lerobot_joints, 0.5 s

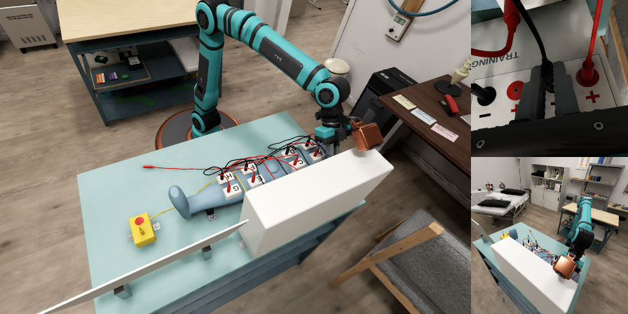R joints 1 3 95 -11 53 21, 793 -41 1008, 49 -16 -86, 30 95 0, 11. Base. Camera 899 -668 1651, -40 47 -79, 69 72 7
{"j1.pos": 0.6, "j2.pos": 2.5, "j3.pos": 95.2, "j4.pos": -10.9, "j5.pos": 52.9, "j6.pos": 21.4, "grip.pos": 10, "forward.pos": 0.0, "left.pos": 0.0, "turn_left.pos": 0.0}

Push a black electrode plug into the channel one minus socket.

{"j1.pos": 0.9, "j2.pos": 3.8, "j3.pos": 93.9, "j4.pos": -10.7, "j5.pos": 53.0, "j6.pos": 21.0, "grip.pos": 0, "forward.pos": -0.1, "left.pos": 0.0, "turn_left.pos": 0.0}
